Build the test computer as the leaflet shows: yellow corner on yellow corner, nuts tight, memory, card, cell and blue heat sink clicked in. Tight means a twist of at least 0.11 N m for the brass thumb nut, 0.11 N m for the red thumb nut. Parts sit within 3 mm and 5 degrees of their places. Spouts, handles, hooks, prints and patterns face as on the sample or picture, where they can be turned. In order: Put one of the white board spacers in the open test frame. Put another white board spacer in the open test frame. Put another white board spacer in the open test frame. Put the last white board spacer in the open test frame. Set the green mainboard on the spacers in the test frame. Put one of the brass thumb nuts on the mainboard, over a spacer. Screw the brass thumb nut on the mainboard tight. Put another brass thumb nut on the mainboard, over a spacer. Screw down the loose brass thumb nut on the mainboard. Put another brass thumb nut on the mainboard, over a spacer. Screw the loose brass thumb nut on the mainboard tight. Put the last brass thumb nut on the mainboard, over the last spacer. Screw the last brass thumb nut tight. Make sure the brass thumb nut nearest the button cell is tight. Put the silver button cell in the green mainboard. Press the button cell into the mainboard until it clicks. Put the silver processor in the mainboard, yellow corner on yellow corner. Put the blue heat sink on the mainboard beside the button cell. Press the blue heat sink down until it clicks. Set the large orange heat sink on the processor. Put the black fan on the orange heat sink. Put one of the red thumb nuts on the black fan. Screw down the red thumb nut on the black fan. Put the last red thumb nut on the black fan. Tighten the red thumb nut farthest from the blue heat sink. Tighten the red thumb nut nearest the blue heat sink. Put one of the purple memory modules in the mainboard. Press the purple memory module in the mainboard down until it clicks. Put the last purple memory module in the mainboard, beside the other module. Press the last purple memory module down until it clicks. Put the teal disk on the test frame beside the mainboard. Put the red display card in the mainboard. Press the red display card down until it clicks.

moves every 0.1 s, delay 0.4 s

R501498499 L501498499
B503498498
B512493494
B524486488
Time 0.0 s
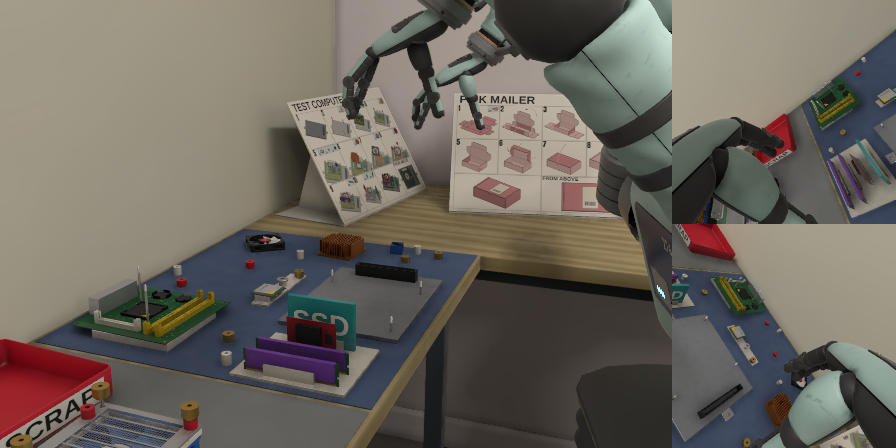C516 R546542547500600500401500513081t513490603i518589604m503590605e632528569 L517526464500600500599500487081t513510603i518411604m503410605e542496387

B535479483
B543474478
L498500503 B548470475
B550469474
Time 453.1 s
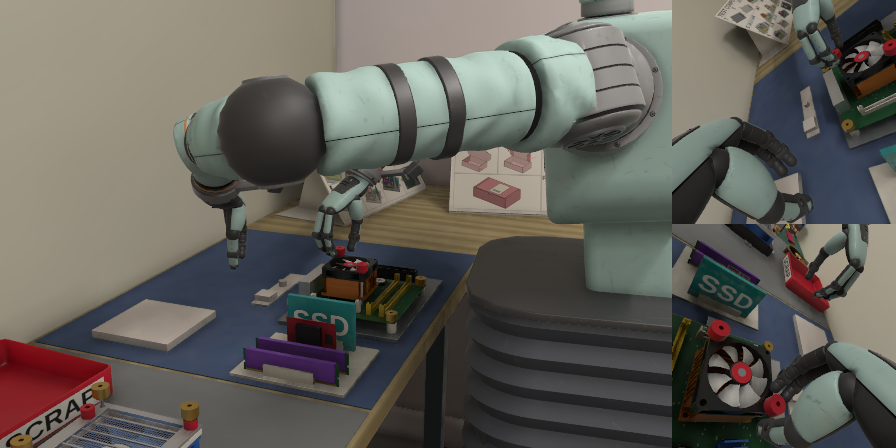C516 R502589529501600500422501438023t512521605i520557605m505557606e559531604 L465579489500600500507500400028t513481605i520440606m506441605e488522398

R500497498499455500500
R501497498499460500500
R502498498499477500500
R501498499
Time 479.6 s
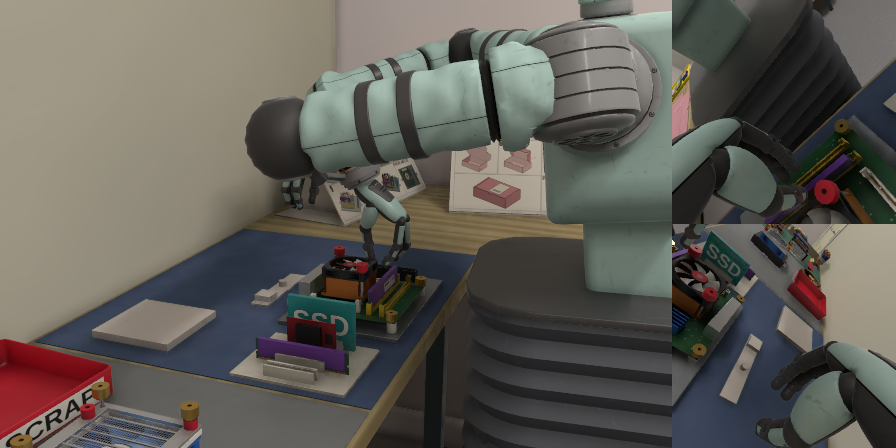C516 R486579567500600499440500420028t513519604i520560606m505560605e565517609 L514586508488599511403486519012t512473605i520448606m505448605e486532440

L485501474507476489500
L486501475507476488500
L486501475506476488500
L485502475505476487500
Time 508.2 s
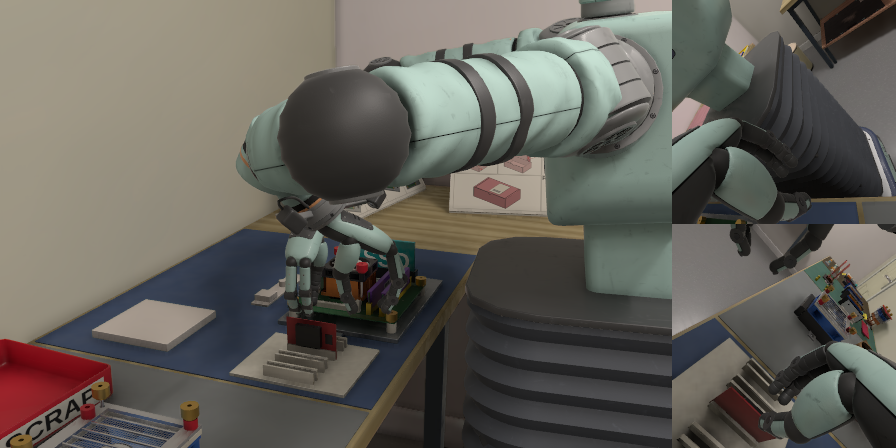C516 R490592474502600503462503407017t512525605i520554606m506554606e522529562 L509579444501600500403501477025t512479604i520442605m506442605e503519374

hold
R502499502
hold
hold
R501498501
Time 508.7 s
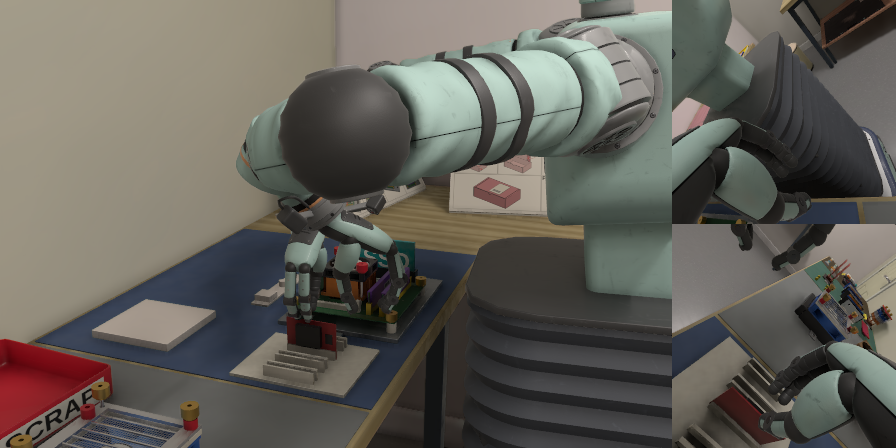C516 R490593474501600503462503407017t512525605i520554606m506554606e522530562 L509579444501600500403501477025t512479604i520442605m506442605e503519374

hold
hold
Rt500498500i500501500m500502500
hold
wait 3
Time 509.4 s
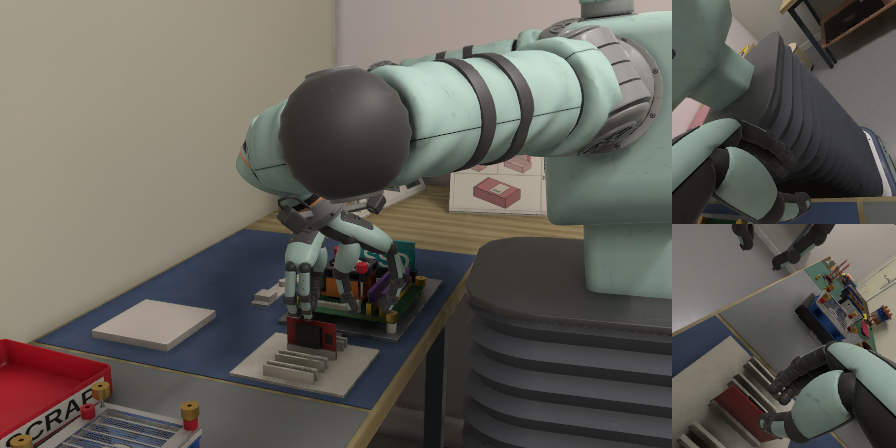C516 R490593475501600503462503407019t512523605i520555606m506555606e522530562 L509579445501600500403501477025t512479604i520442605m506442605e503519374

hold
R502502501
R502509501
R501513501
R501512500
R501509500500500500500
R502507501
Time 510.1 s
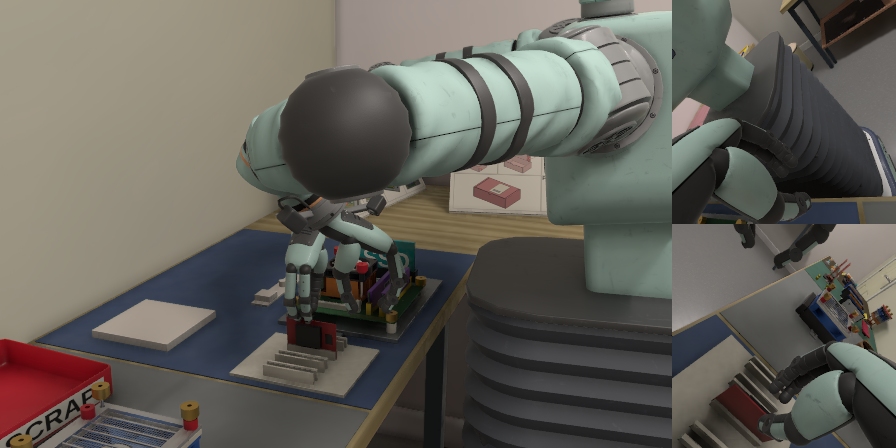C516 R491595475501600503462503407020t512523605i520555606m506556606e522531562 L509579445501600500403501477025t512479604i520442605m506442605e503519374

R502504501
hold
hold
hold
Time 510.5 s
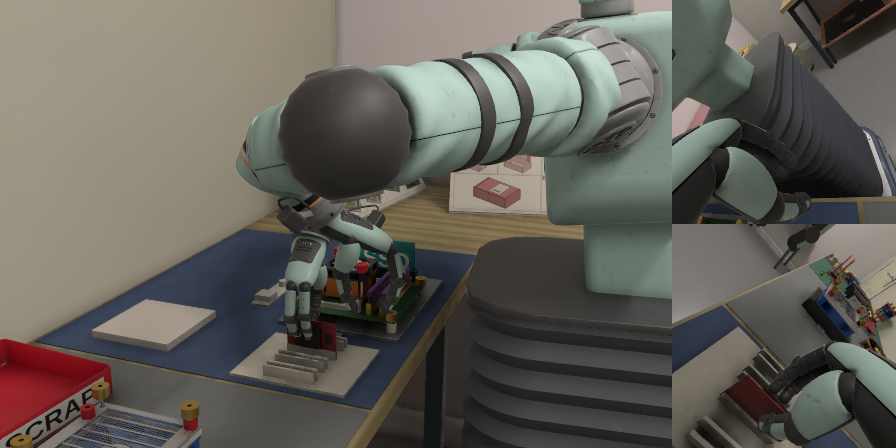C516 R491600475501600503462503407020t512523605i520555606m506556606e523534561 L509579445501600500403501477025t512479604i520442605m506442605e503519374

Rt501507500i500493500m500494500
hold
Rt500507500i500493500m500494500
Rt500507499i500492499m500494499
Rt500506499i500493499m500494499
Rt500501499i499498499m500494499
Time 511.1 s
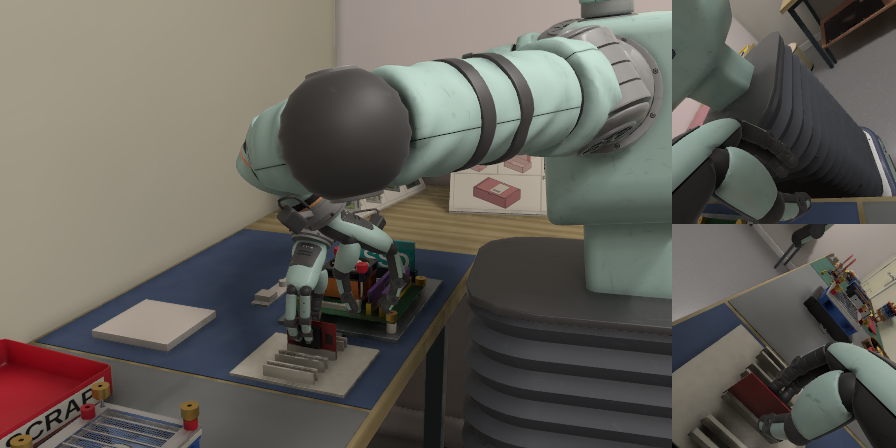C516 R491600475501600503462503407012t513527605i520551606m506552606e523535561 L509579445501600500403501477025t512479604i520442605m506442605e503519374

Rt500505499i498497499m500499500
Rt501510497i498496498m499499499
Rt501513496i499495498m499499498
Ri499494498m499497498
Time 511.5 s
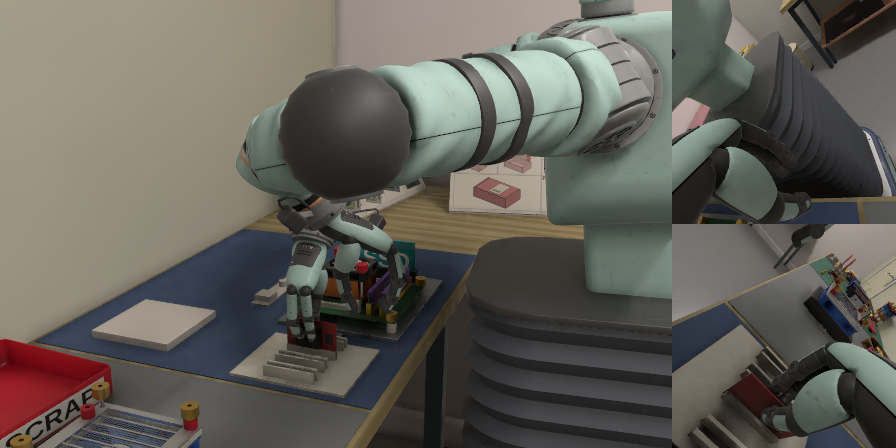C516 R491600475501600503462503407006t513529605i521546606m506547606e523535561 L509579445501600500403501477025t512479604i520442605m506442605e503519374

Rm500496498
Rt501510497
Ri498493498
hold
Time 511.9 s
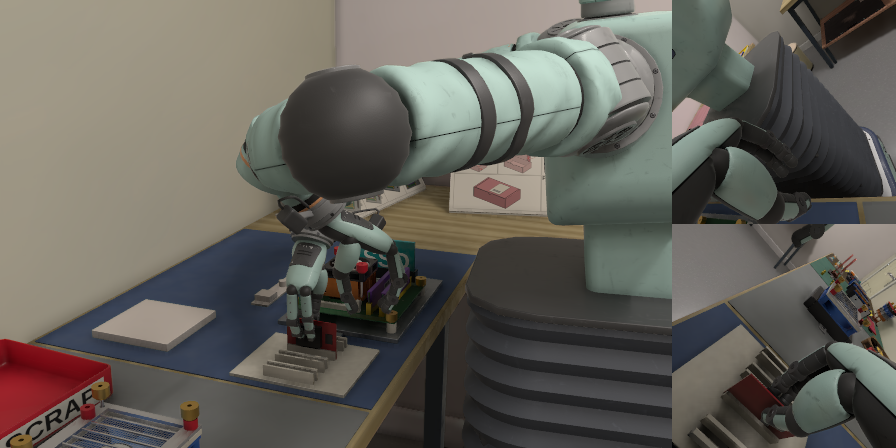C516 R491601475501600503462503407005t513530605i521547606m505548605e523535561 L509579445501600500403501477025t512479604i520442605m506442605e503519374

hold
R501490500
R502481502
R504473512500500499500
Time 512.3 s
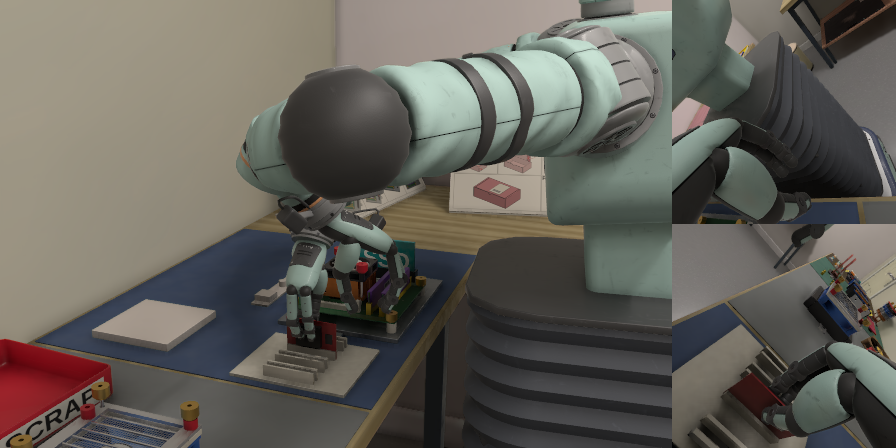C516 R491600475501600503462503407005t513530605i520547606m506548605e523535561 L509579445501600500403501477025t512479604i520442605m506442605e503519374

R506469524500500497500
R510474538500500496500
R513482548500500495500
R513490550500500495500
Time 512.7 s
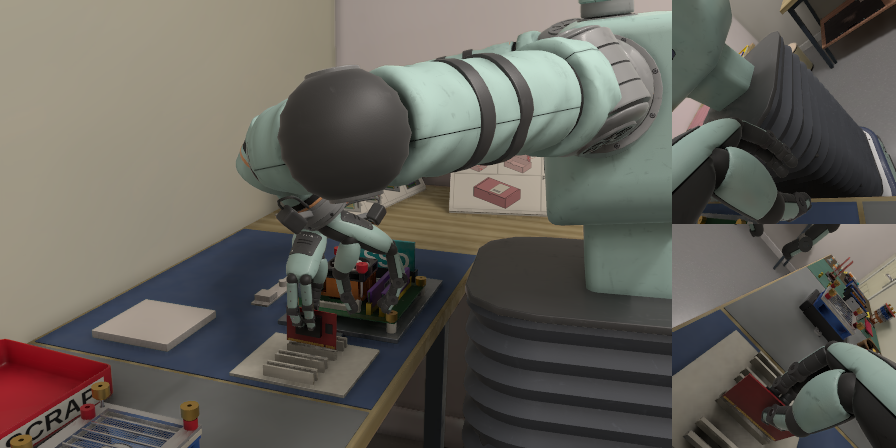C516 R491592478502600503462503407004t512530605i520547606m506548605e523530564 L509579444501600500403501477025t512479604i520442605m506442605e503519374

R511498545499500495500
R508506530
R505511516500499498500
R503507507
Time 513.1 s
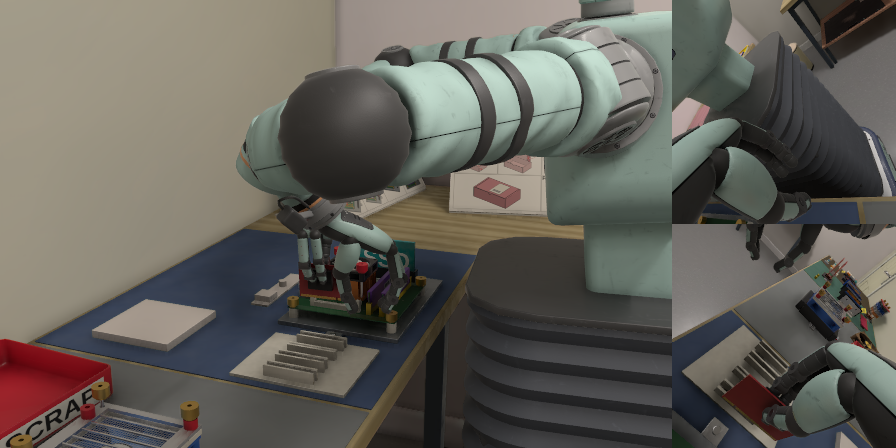C516 R496585496508600502462505408004t512530605i520547606m506548605e530523581 L509579445501600500403501477025t512479604i520442605m506442605e503519374

R501502502501500499500
R501499500
hold
hold
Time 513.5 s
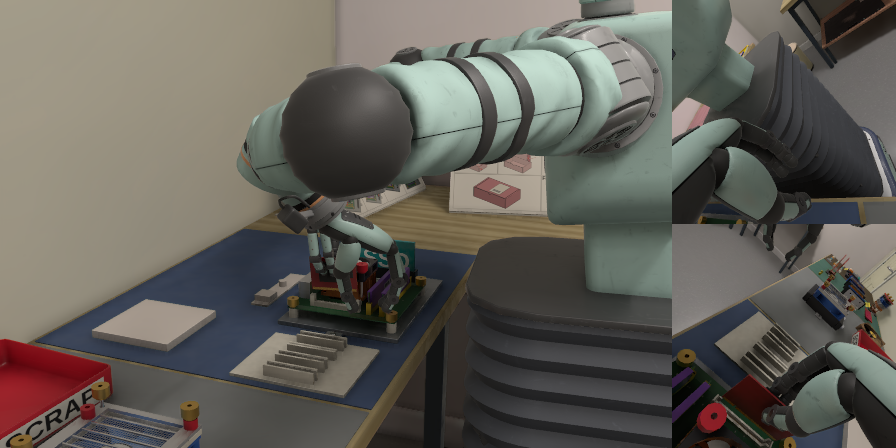C516 R498589505512599501463506407004t512530605i520547606m506548605e535525587 L509579445501600500403501477025t512479604i520442605m506442605e503519374

hold
R501500500498503499500
R501501500497505498500
R501502501
R501502500
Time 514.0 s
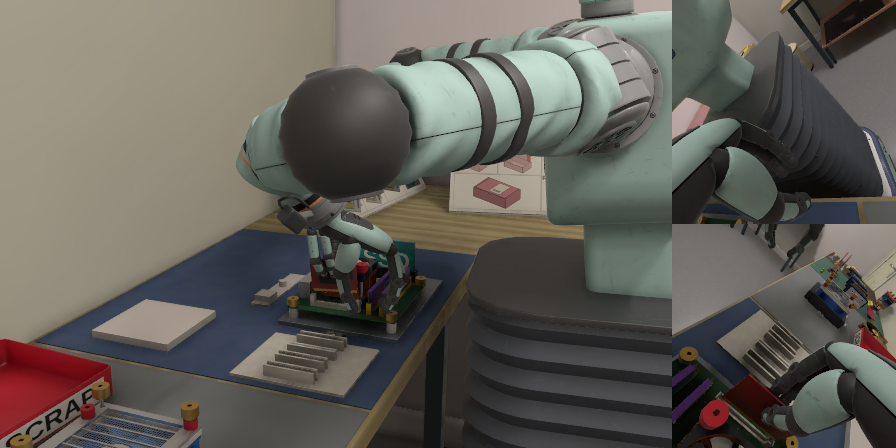C516 R498589505512599502463506407004t512530605i520547606m506548605e535525587 L509579445501600500403501477025t512479604i520442605m506442605e503519374

R501502500
R501501500
R502500500501501502500
R502500500501501503500
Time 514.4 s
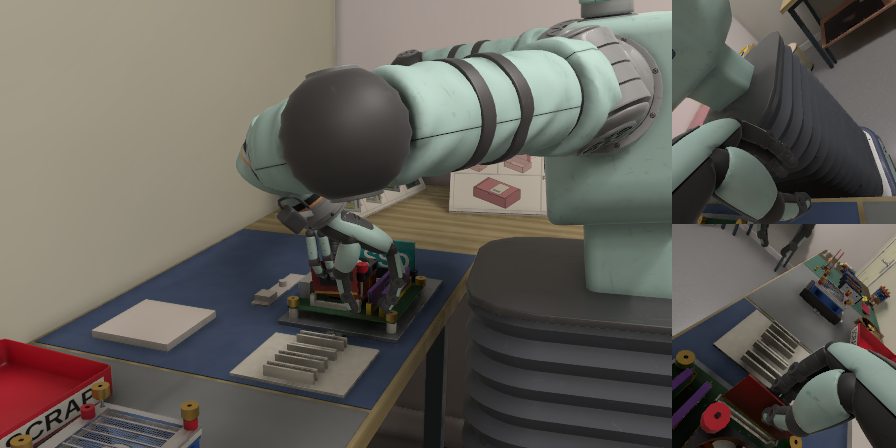C516 R498591504514599499459505409004t512530605i520547606m506548605e536527587 L509579445501600500403501477025t512479604i520442605m506442605e503519374

R502500500501500504500
R503500500502500505500
R503500500502500505500
R504500499502500505500
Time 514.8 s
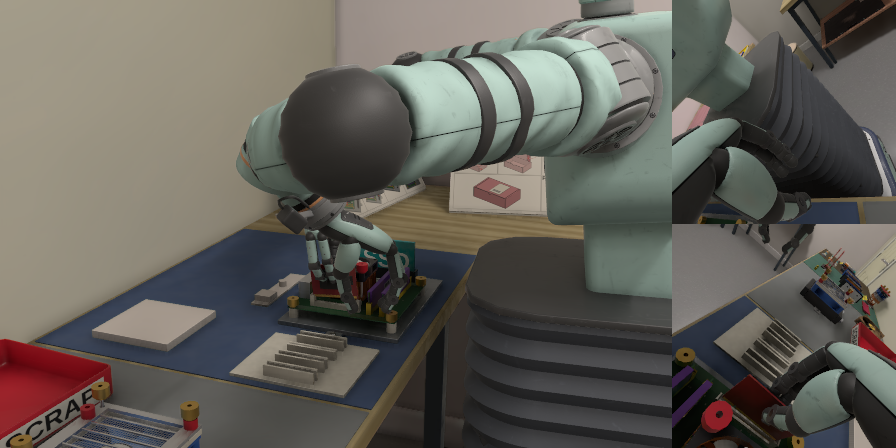C516 R498591504512599500458505409004t512530605i520547606m506548605e536527587 L509579445501600500403501477025t512479604i520442605m506442605e503519374

hold
hold
hold
R502500500t502517494i499491497m499493497
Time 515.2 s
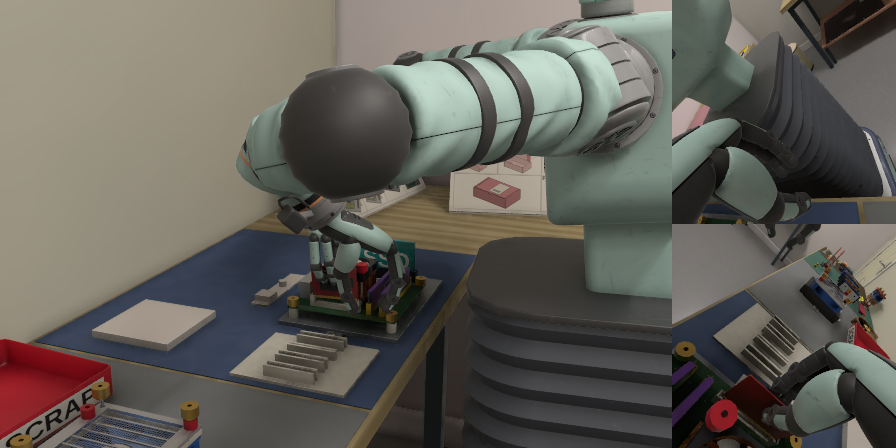C516 R498592504505600502458504409004t512530605i520547606m506548605e536527588 L509579445501600500403501477025t512479604i520442605m506442605e503519374

R502501501499499500500t503525489i497487494m499489494
R501502501t503528487i497485494m499488494
R501503500499500500500m499488494
R502504500t504527487
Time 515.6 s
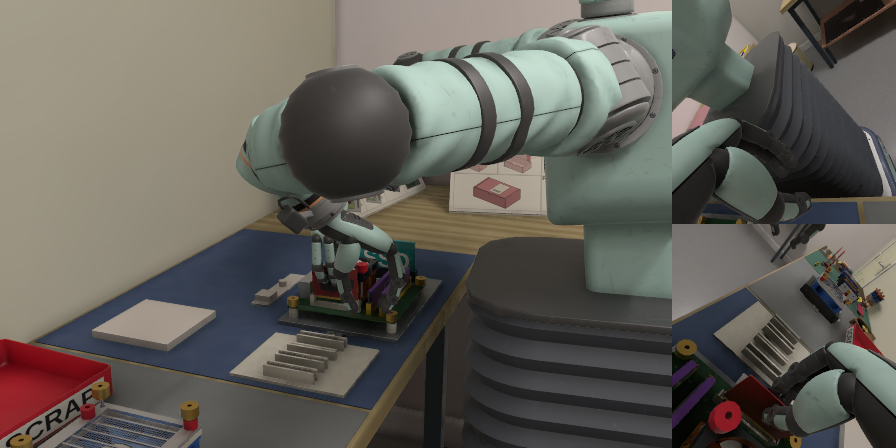C516 R498592504504600503458504409004t512530605i520546606m506548605e536527588 L509579445501600500403501477025t512479604i520442605m506442605e503519374

R502505501i494487494
hold
hold
hold
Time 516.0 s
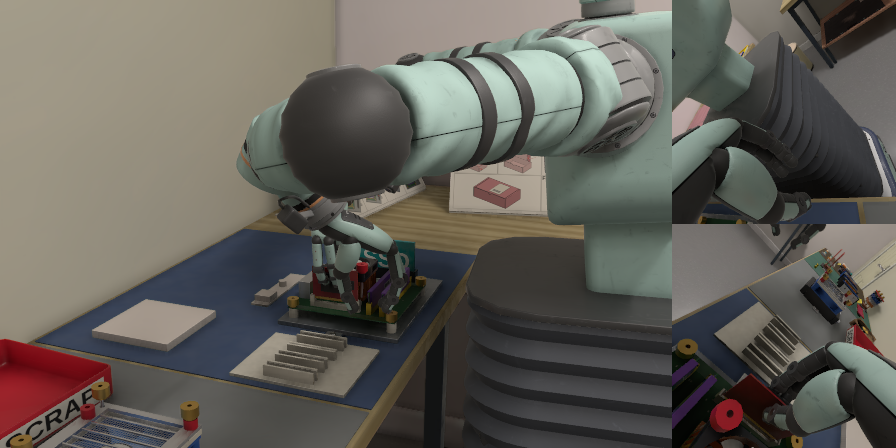C516 R498593504504600501458503409003t513531605i523545606m506547605e537528588 L509579445501600500403501477025t512479604i520442605m506442605e503519374

Ri497485493
Rt503521491i498489495m499491496
R501500501t501507498i499496499m499497499
R502499500t499500500i498501500m500501500
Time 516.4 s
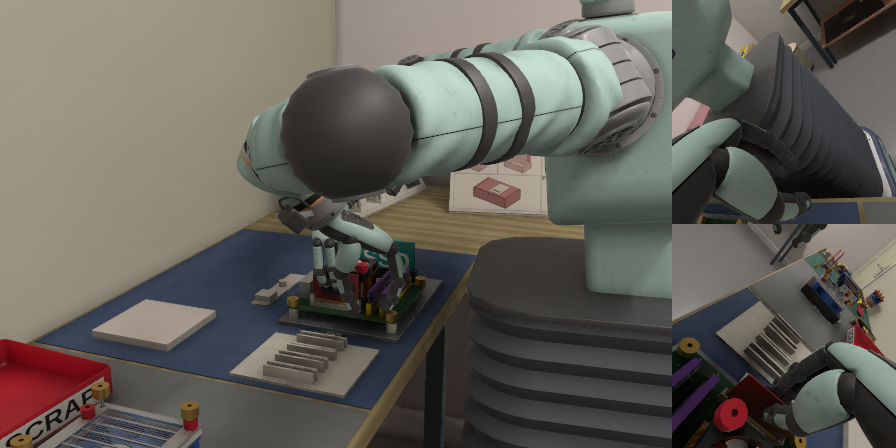C516 R499594504504600501458503409003t512531605i520546606m506547605e537529588 L510579445501600500403501477025t512479604i520442605m506442605e503519374

Rt500499500i499501500m500501500
Rt500498500i499502500m500502500
R501498501i499502500m500502500
R501496501t500496500i500507500m500505500
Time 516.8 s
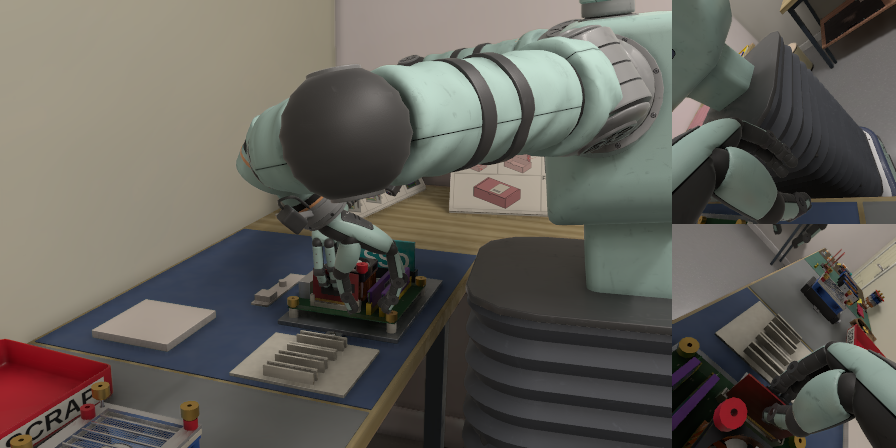C516 R499594504504600501458503409004t512530605i521547606m506547605e537529588 L509579445501600500403501477025t512479604i520442605m506442605e503519374

R501491500i500505500
R502487500t501498499i500503499m499503500
R501486500m499500500
R501488500e499490501
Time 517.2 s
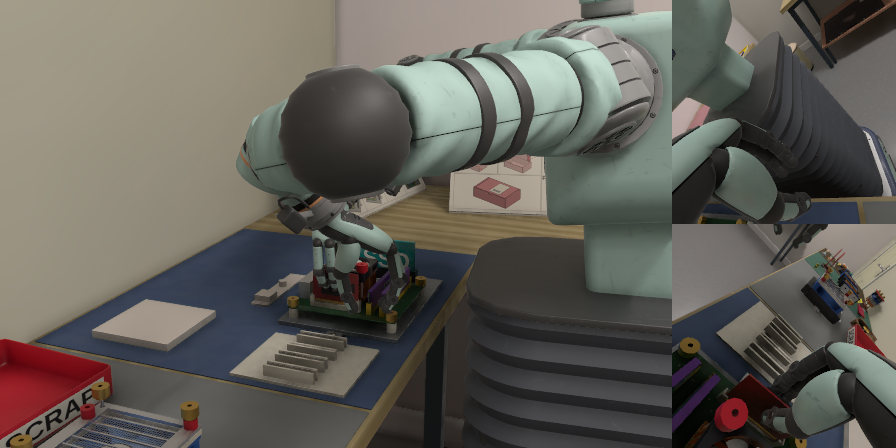C516 R499594504504600501458503409009t512528605i519549606m506550605e537528588 L509579445501600500403501477025t512479604i520442605m506442605e503519374

R501493501e499493500
R501497501
hold
hold
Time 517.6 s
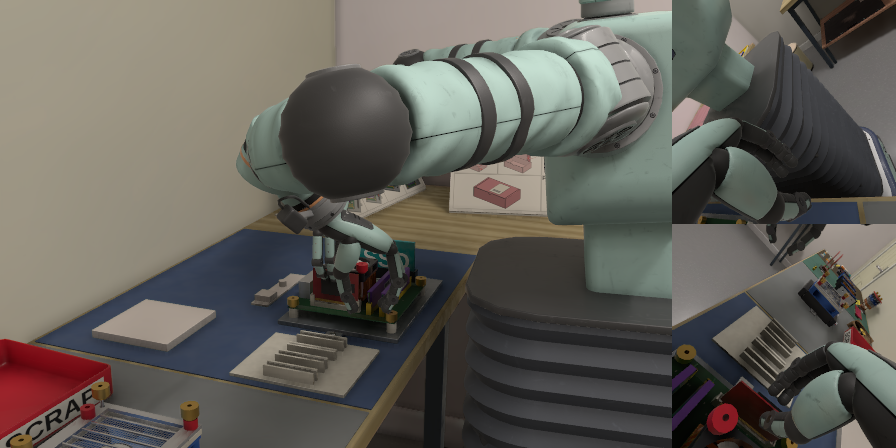C516 R499588504504600501458503409014t513526604i519553605m505553605e536524588 L509579445501600500403501477025t512479604i520442605m506442605e503519374

R502498500499499501500t500503500i501496500m500495500
R503498500499498502500
R503499501i500495500m500495500
R503499501499498501500t500503501i500495500m500495500
R503498501499498502500t500503500i500495500m500495500
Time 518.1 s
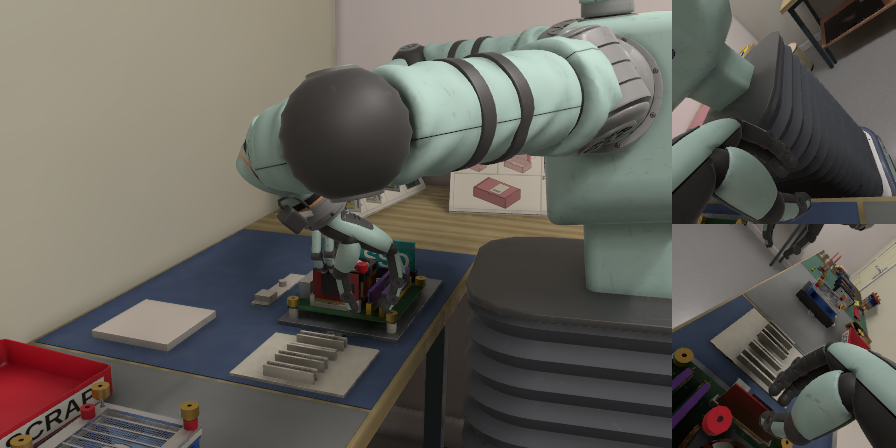C516 R499588504503600501459502409013t513526604i520552605m505552605e537524589 L509579445501600500403501477025t512479604i520442605m506442605e503519374

R503499501499498502500t500504500i500495500m500495500
R502501501t500505500i500495500
R501503501
R501504501t500504500
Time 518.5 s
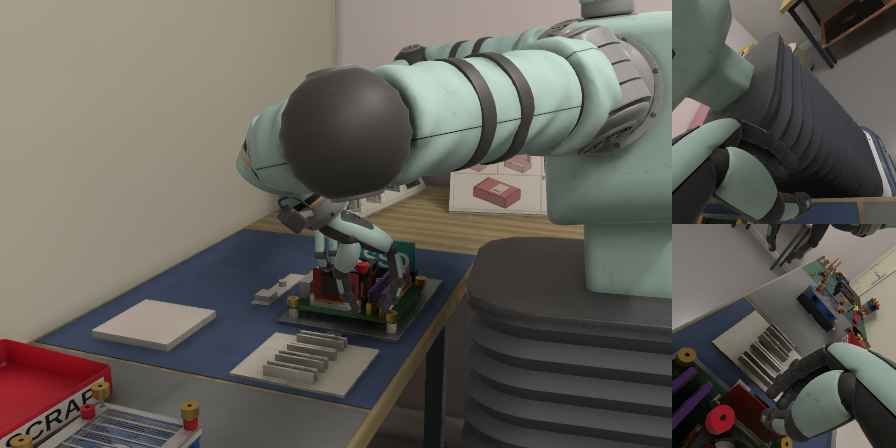C516 R499588504501600500461500408005t513529604i520547605m505546605e538524590 L509579445501600500403501477025t512479604i520442605m506442605e503519374

R501504501t500504499i499497499m500498499
R501506501t500506497i498496498m500497498
R501507501
R501508502t501507497i499497499
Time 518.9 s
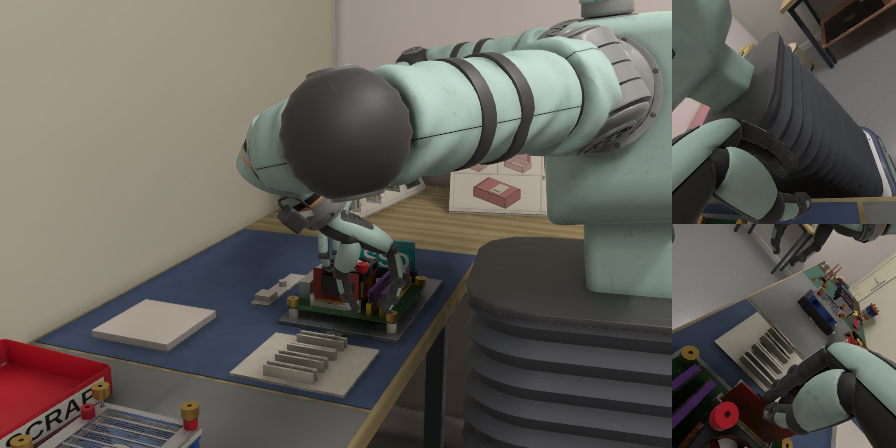C516 R500589505500600499463499407000t513533605i521542606m505542605e538525590 L509579445501600500403501477025t512479604i520442605m506442605e503519374

R501509502t501509497
R501510501
R502509501i499496498m499497499
R502510501
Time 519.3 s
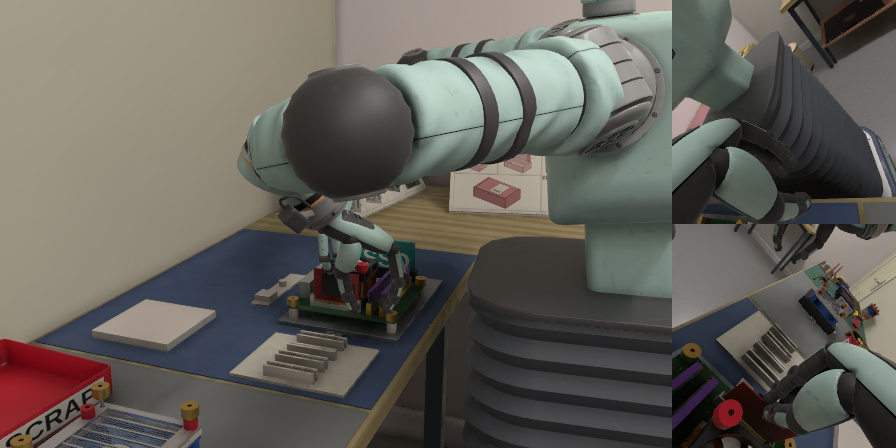C516 R500590505500600499463499407000t513532604i520541605m506541604e538526590 L510579445501600500403501477025t512479604i520442605m506442605e503519374

Rt501511497i499496498m499496499
Rt501513496
hold
R502508502t501511496
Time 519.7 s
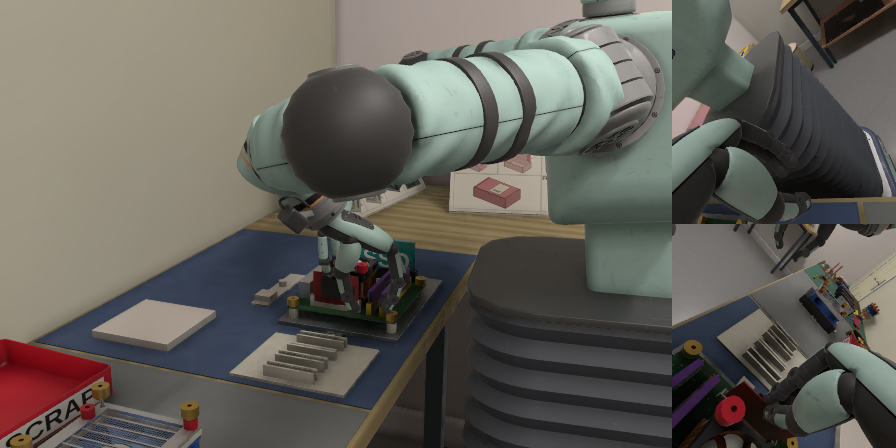C516 R499591505500600499462499407000t513532604i520541605m505541604e538527590 L510579445501600500403501477025t512479604i520442605m506442605e503519375

R502502502t500504499i500499499m500499499
R501494502t500499500i500501500m500500499
R502486503t500498500m500501500
R503479505t500497500i500502500m500502500
R507470513t500492500i500510500m500510501
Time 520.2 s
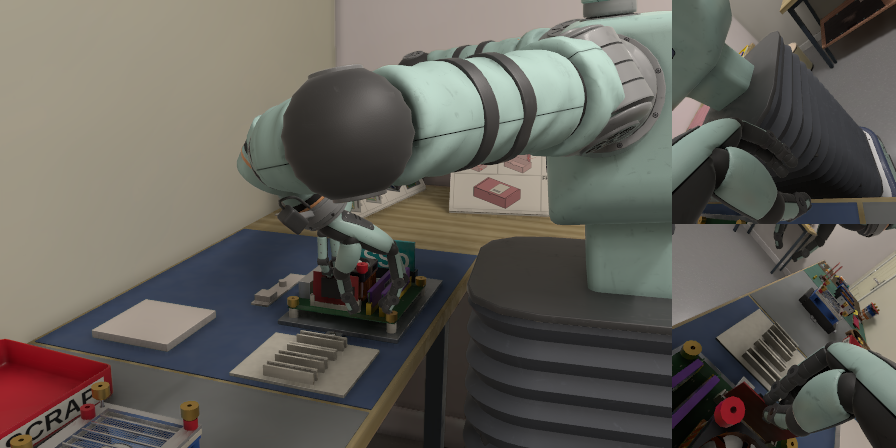C516 R500590505500600499463499407000t512532604i520542605m505541604e538527590 L509579445501600500403501477025t512479604i520442605m506442605e503519375

R511463522t500488500i501516501m500516501
R513463528t500491500i500514501
R513467529i500509501
R511480523i500504500m501504500
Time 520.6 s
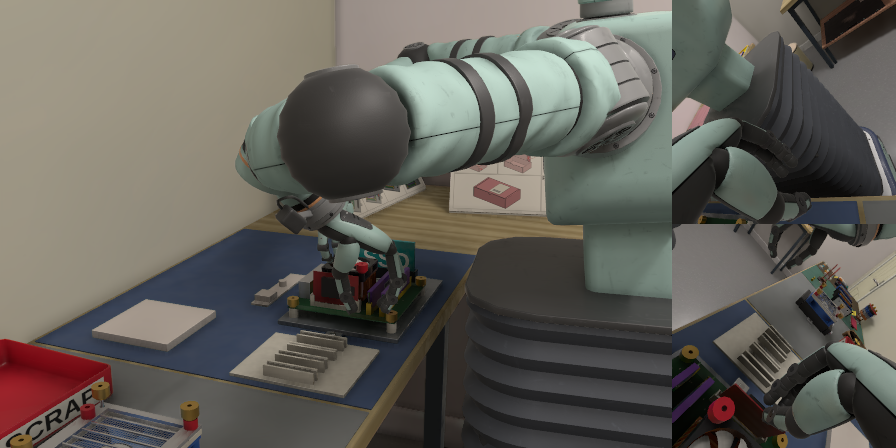C516 R500582508500600499462499407002t512529604i520543605m505543604e541520593 L509579445501600500403501477025t512479604i520442605m506442605e503519374

R507494516
R504499508
hold
hold
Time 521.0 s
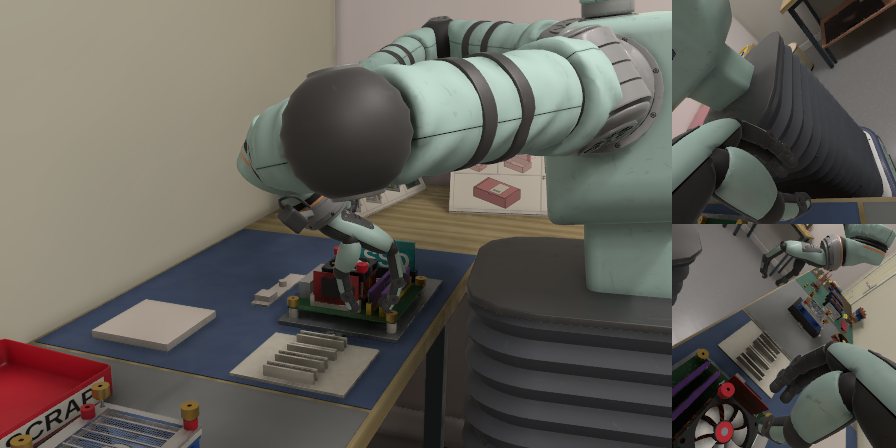C516 R506569520500600499462499407024t512520604i520557606m505557605e552511602 L510579445501600500403501477025t512479604i520442605m506442605e503519374

hold
R501499500
hold
hold
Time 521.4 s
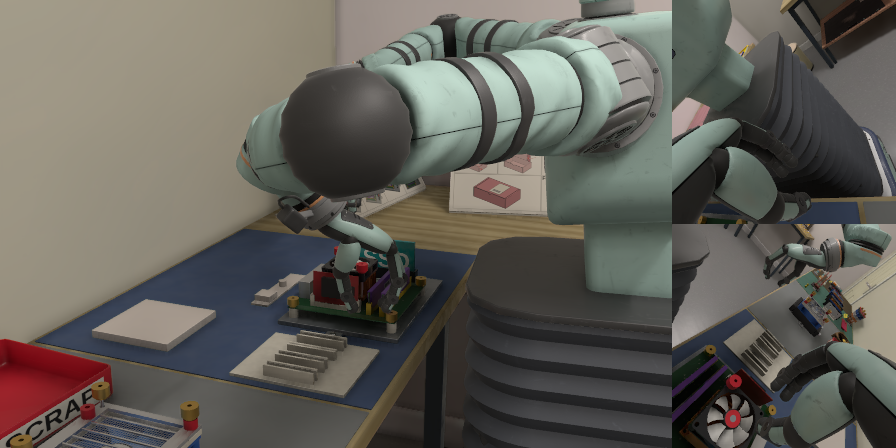C516 R506569522500600499463499407026t512520604i520558605m506558605e554511603 L509579445501600500403501477025t512479604i520442605m506442605e503519374

hold
hold
R501499499
hold
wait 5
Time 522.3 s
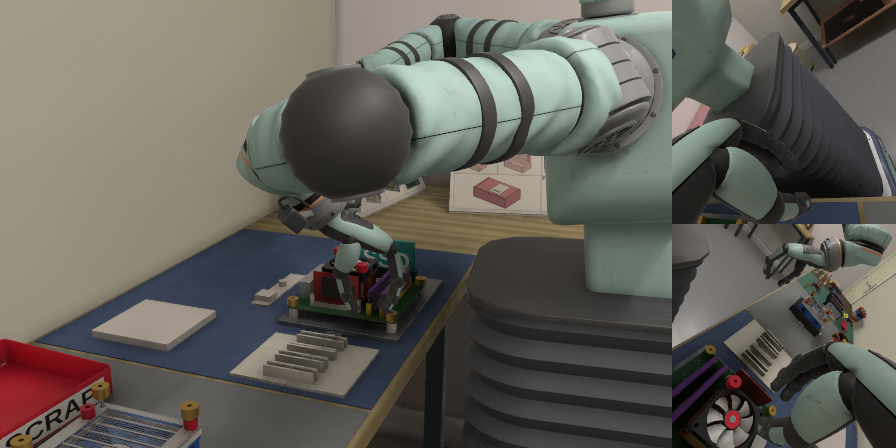C516 R506569521500600499463499407026t512520604i520558605m506558605e553511603 L509579445501600500403501477025t512479604i520442605m506442605e503519374

hold
hold
hold
hold
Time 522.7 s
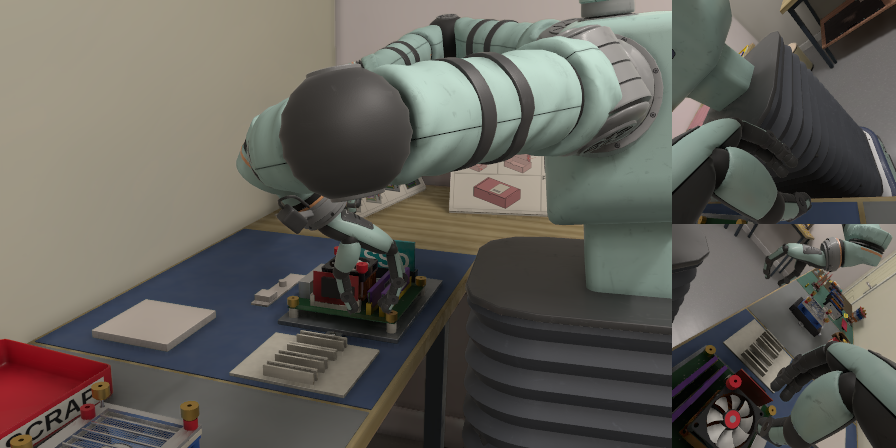C516 R506569521500600499463499407026t512520604i520558605m506558605e553511603 L509579445501600500403501477025t512479604i520442605m506442605e503519374

hold
hold
hold
hold
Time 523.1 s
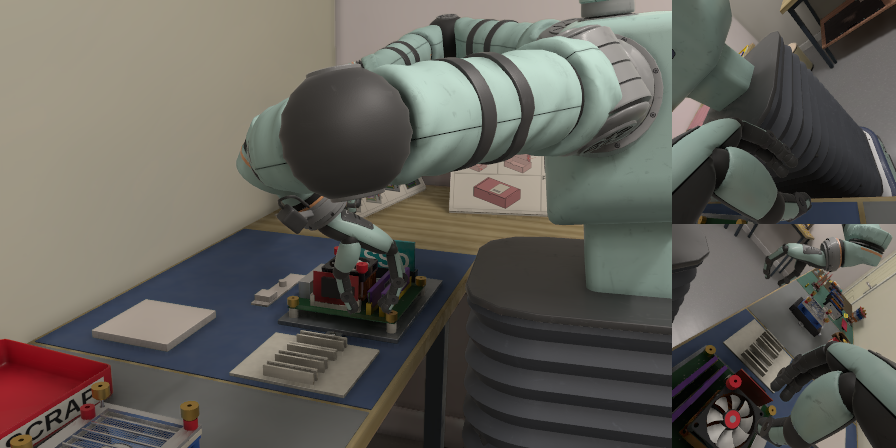C516 R506569521500600499463499407026t512520604i520558605m506558605e553511603 L509579445501600500403501477025t512479604i520442605m506442605e503519374

done
